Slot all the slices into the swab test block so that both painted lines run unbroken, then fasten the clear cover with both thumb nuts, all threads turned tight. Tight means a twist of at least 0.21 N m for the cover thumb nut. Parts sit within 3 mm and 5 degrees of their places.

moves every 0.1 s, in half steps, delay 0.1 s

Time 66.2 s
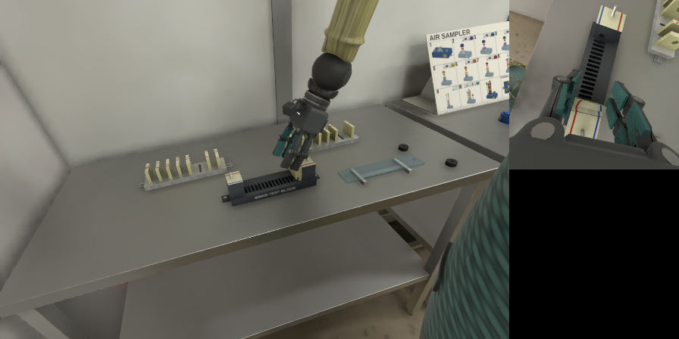C535 R515592389454588488474500597051e575430368

hold
hold
hold
R498504499
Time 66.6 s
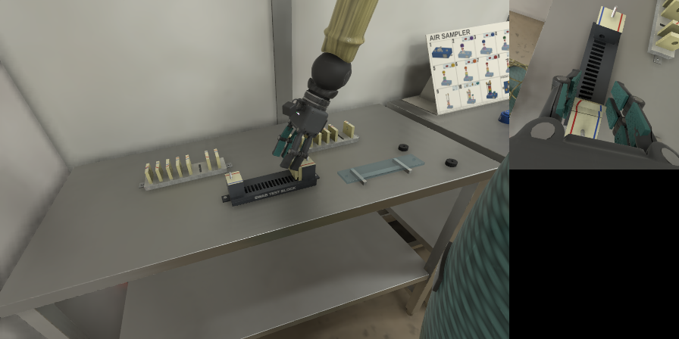C535 R514592389454588488474500597051e575429368

R498512499
R500516500
R501514498
hold
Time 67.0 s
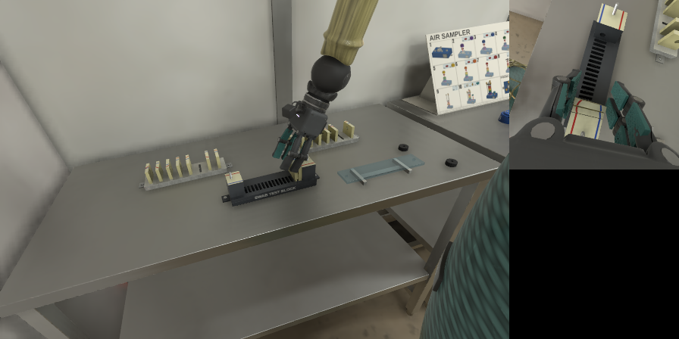C535 R514594389454588487474501597051e575431370

hold
R500514500
hold
R500510497
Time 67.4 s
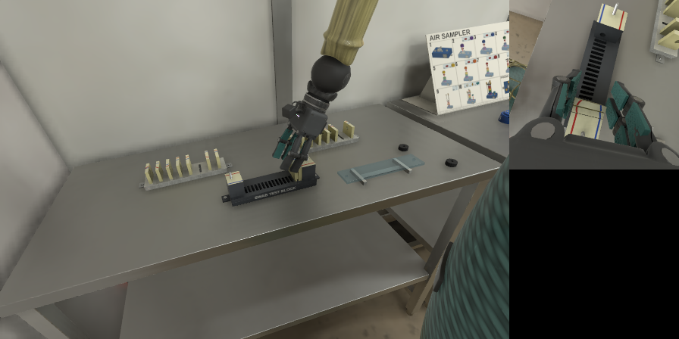C535 R514594389454588487474501597051e575431370

R498500499
R500490500
R500488500
R500492497
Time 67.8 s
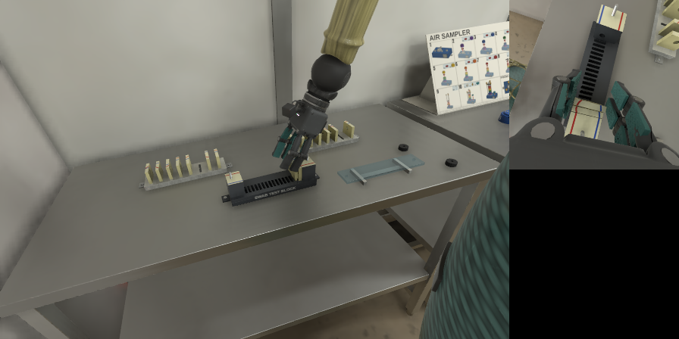C535 R514593389454588487474500597051e575430369

hold
hold
hold
hold
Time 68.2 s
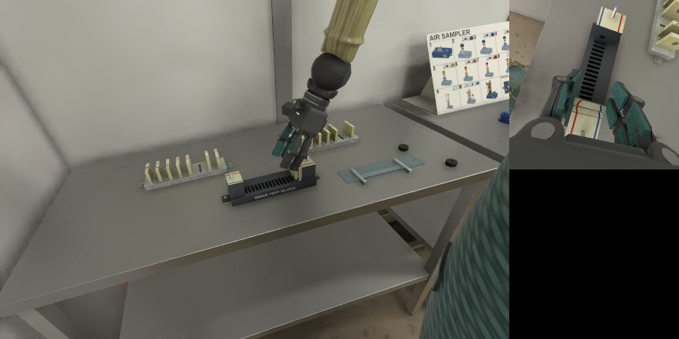C535 R514592389454588487474500597051e575429368

R502500501498500506500e526506525
R503500502497500513500e555514556
R505500504497500518500
R505502504495500516500
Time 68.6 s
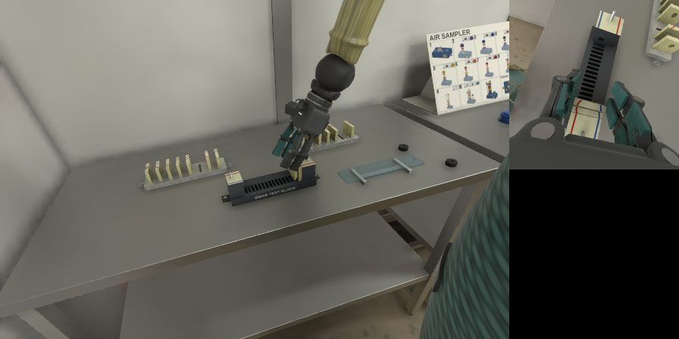C535 R515592389447584486474500597051e585432378

R502510501497500510500e544526552
R498518499499500504500e521524539
Re506514522
R500514500
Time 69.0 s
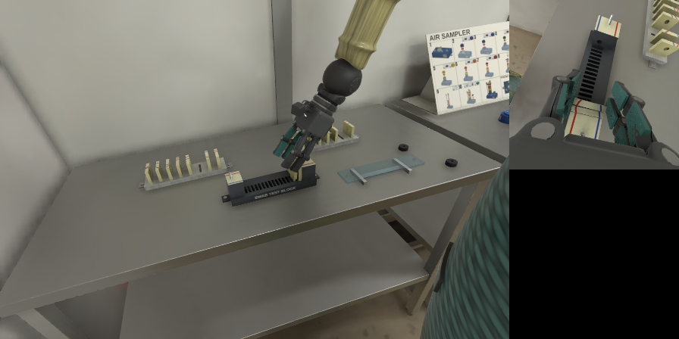C535 R515593389443580485474499597051e591435385

hold
hold
R497500500
R497490500
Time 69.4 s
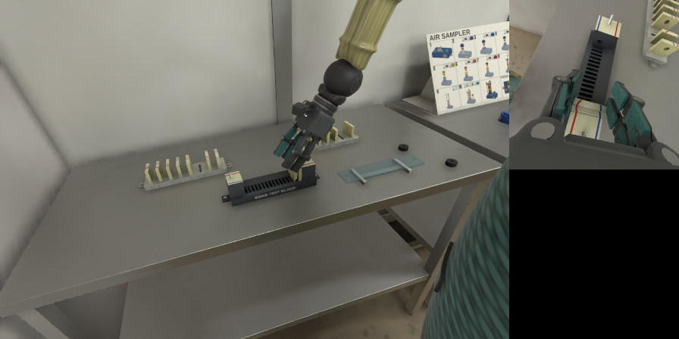C535 R515593389443580485474500597051e592435385

R497488500
hold
hold
R500500500
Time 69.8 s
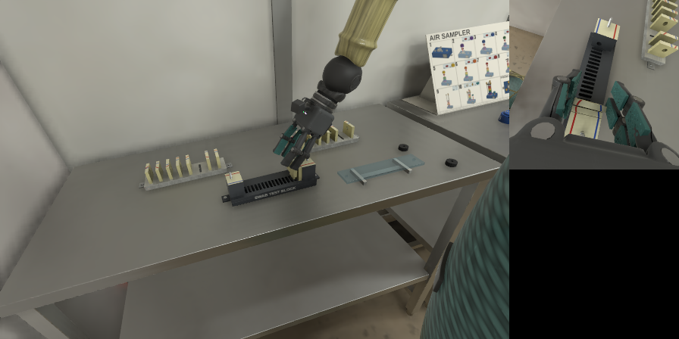C535 R515592390443581485474500597051e592434383

hold
hold
R501500498499500504500
R504506498497500510500
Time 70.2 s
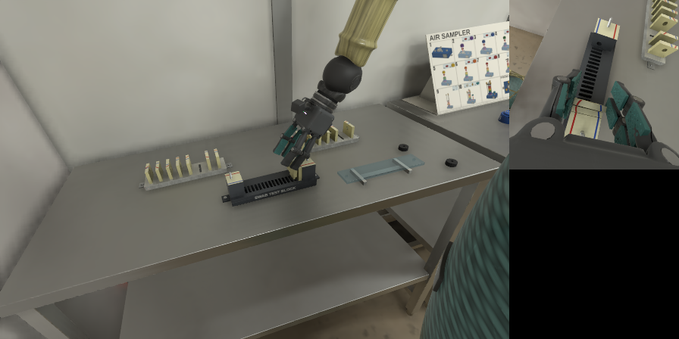C535 R515592389442580484474500597051e593435384

R504514498498500509500
R501518498
R498512499
hold
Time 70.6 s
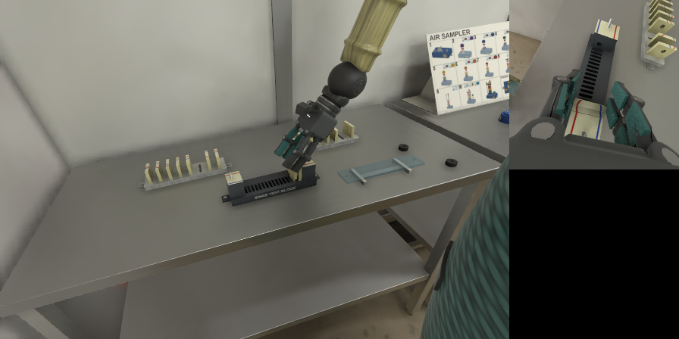C535 R516593389439577484474499597051e596438389

R498512499
hold
R498510499
R498500499
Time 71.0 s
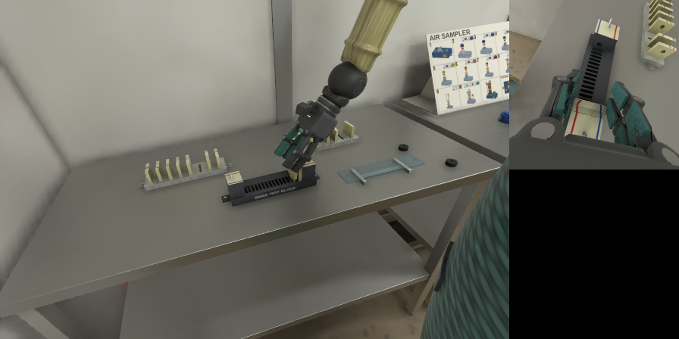C535 R516593389439577484474499597051e597438389

R498490499
R498488499
hold
hold
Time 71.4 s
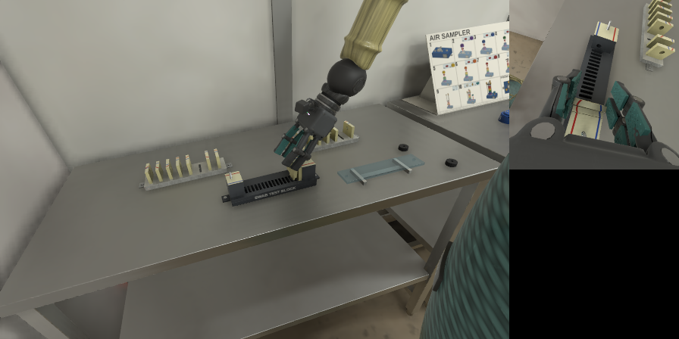C535 R516592389439577484474500597051e598436388

hold
hold
hold
R500504497
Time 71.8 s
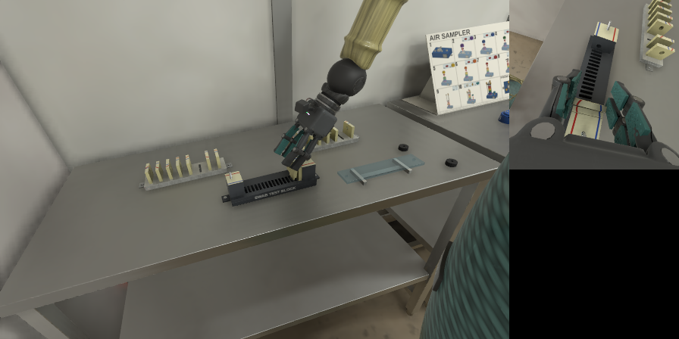C535 R516592389439577484474500597051e598436388

R500510497
R498516499
R498516499
hold
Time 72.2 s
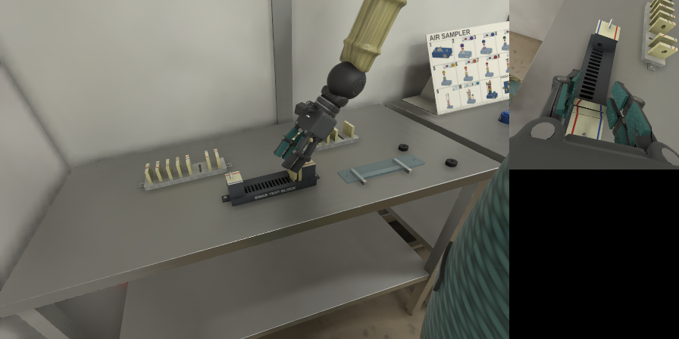C535 R516593389439577484474500597051e597438389

R500514500
hold
hold
R498500499
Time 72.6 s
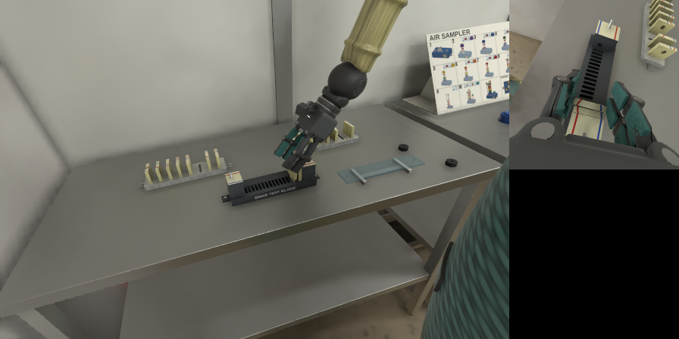C535 R516593389438577484474499597051e597438390

R498490499
R498488499
hold
hold
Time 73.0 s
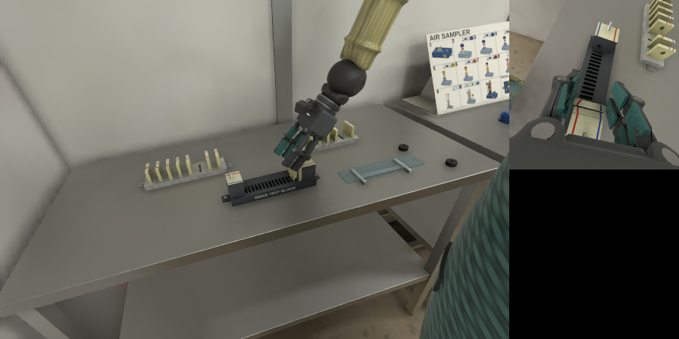C535 R516592389439578484474500597051e598437388

hold
hold
R500498500
R498502499
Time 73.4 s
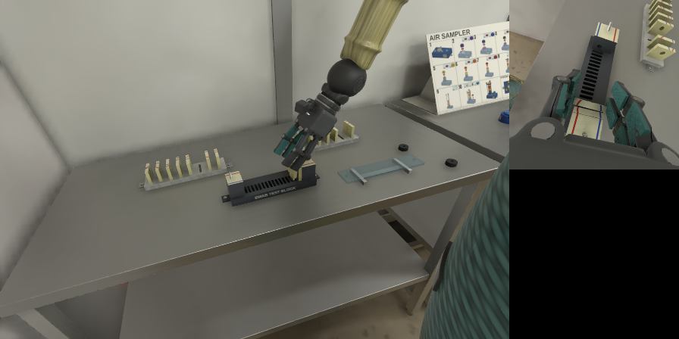C535 R516592389439577484474500597051e598437388

R497508500
R496514502
R497516500
R500514500
